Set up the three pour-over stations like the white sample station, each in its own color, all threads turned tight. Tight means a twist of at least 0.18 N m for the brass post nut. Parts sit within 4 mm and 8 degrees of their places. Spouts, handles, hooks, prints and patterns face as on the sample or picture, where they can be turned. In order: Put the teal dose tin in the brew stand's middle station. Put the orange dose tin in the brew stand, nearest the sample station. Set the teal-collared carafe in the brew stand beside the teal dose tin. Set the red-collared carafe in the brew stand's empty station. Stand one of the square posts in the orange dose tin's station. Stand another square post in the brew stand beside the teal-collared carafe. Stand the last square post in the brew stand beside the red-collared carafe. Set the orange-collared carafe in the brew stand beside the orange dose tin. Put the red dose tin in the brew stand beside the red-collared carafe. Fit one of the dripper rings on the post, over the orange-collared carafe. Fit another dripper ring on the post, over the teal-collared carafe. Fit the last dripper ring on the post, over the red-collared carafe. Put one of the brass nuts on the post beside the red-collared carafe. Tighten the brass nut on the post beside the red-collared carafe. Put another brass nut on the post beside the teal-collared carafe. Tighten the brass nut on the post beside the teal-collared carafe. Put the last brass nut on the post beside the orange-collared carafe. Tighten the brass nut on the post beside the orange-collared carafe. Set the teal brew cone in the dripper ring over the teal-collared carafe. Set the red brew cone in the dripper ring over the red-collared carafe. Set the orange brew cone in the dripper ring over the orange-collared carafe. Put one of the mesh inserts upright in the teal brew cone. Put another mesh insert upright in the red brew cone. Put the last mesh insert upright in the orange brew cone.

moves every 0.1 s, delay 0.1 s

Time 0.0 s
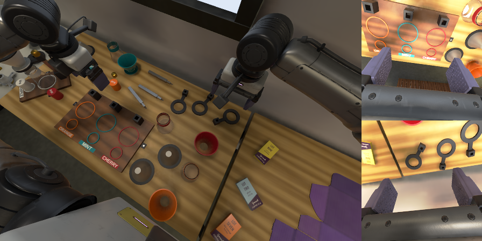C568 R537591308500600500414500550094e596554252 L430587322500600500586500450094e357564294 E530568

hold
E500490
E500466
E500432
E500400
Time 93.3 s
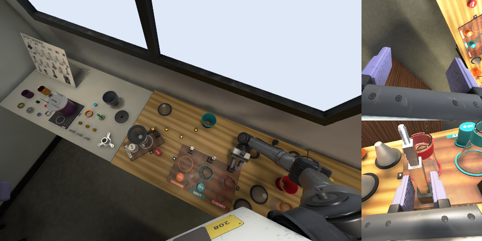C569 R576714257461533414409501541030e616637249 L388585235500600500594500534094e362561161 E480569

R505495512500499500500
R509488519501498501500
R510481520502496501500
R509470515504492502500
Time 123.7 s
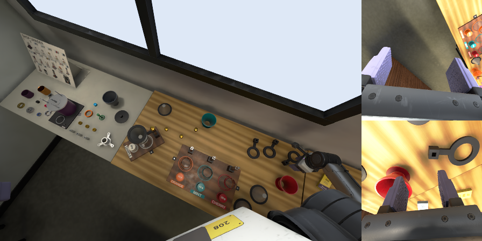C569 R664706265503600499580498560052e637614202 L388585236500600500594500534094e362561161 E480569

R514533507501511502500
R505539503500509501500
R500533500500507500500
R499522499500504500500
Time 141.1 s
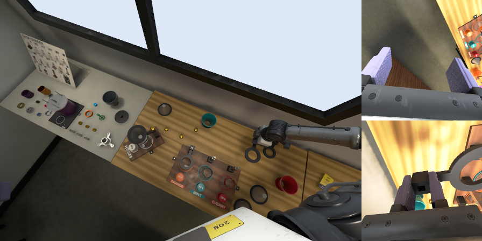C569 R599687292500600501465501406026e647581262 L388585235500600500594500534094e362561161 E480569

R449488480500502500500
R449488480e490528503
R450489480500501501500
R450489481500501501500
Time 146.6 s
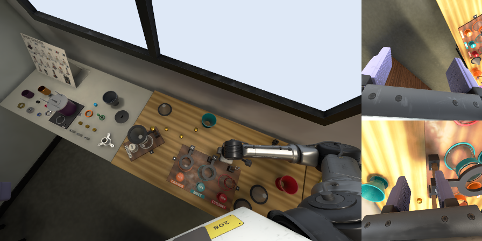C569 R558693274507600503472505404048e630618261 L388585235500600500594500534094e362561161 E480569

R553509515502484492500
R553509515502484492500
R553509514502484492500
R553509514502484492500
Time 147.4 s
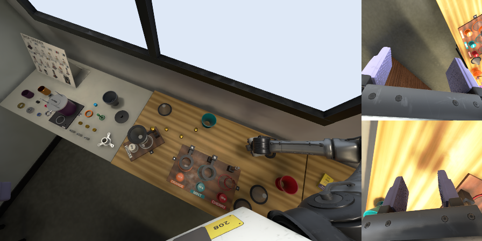C569 R604701287525595517521512403052e643596261 L388585235500600500594500534094e362561161 E480569

R552509515502484492500
R552508515502484492500
R552508515502484492500
R552508515502484492500
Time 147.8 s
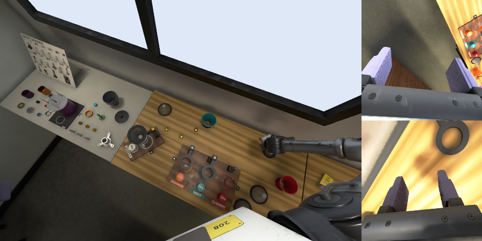C569 R630706294532591528548510413052e646591260 L388585235500600500594500534094e362561161 E480569

R552509515502485492500
R551509515502485492500
R547511513502485492500
R540514511502486493500
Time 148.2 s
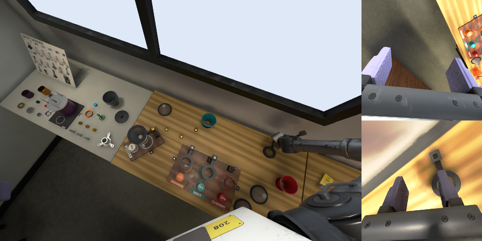C569 R652710301535586538568505426052e645593259 L388585235500600500594500534094e362561161 E480569

R526521508501489495500
R512527505501492496500e487530499
R503524502501495497500e488527499
R499517501
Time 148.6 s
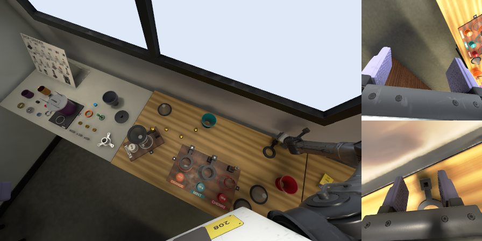C569 R662719304535583544579500438052e641605258 L388585235500600500594500534094e362561161 E480569

R500508500501499499500
hold
hold
R500500500
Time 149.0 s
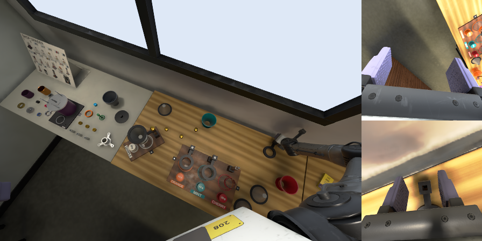C569 R662722304535582546580500439052e640607257 L388585235500600500594500534094e362561161 E480569

R500501500500500500489
R500504499
R499508499500501500500
R499514498
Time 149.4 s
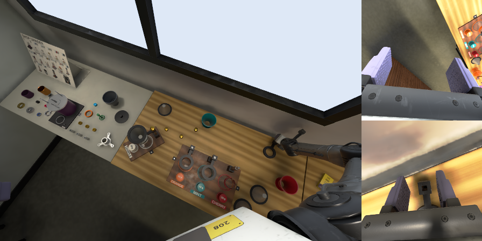C569 R662724304535582546579500439041e639609257 L388585235500600500594500534094e362561161 E480569

R499518499
R499519499499500500500
R499517499
R500512500
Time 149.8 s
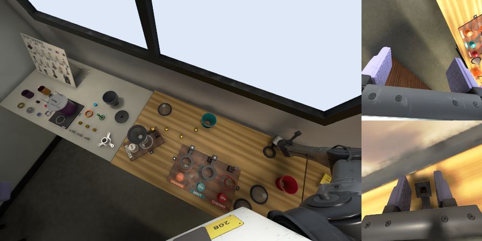C569 R662731303535582545579500439041e635615256 L388585235500600500594500534094e362561161 E480569

R500508500
R501504500
hold
R500500500
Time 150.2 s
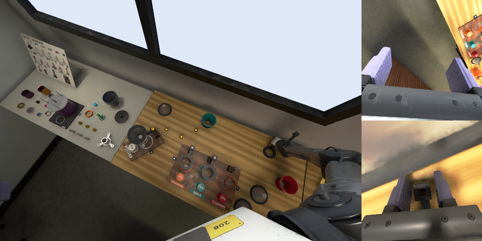C569 R662734303535582545579499439041e631620255 L388585235500600500594500534094e362561161 E480569

R500499500500500500460
hold
R500500500
hold
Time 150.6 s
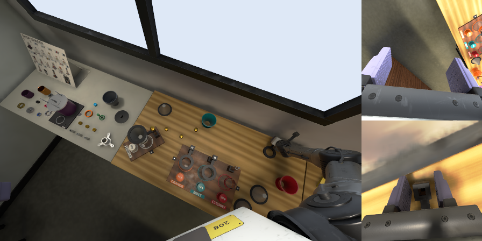C569 R662734303535582545579499439034e631620255 L388585235500600500594500534094e362561161 E480569

hold
hold
hold
hold
R500494500
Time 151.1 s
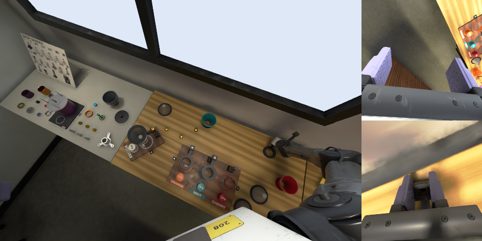C569 R662734303535582545579500439026e631620255 L388585235500600500594500534094e362561161 E480569

R500487500
R501474501
R500463500
R495458497
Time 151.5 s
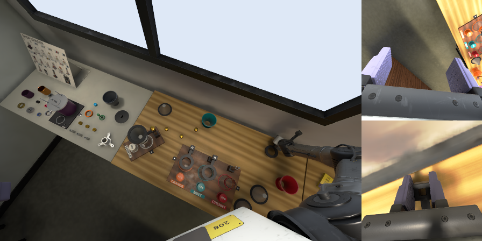C569 R662723303536582545579499439026e639608257 L388585235500600500594500534094e362561161 E480569

R488459493500499500500
R476466487500498501500
R467472483500497501500
R461477480500497500500
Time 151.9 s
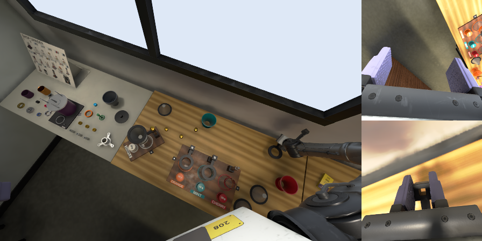C569 R655710299534582546580500440026e645594258 L388585235500600500594500534094e362561161 E480569

R457480479499497500500
R456481478499496500500
R457481478500496501500
R457480478500497501500
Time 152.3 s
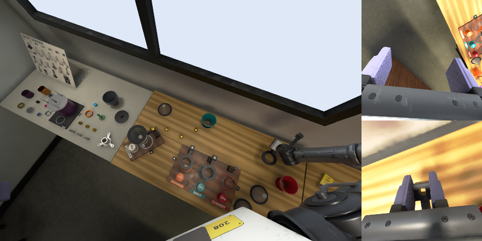C569 R636700290532582547583499444026e648586258 L388585235500600500594500534094e362561161 E480569

R457481479500497500500
R457481479500497500500
R457481478499496501500
R457481478499496501500
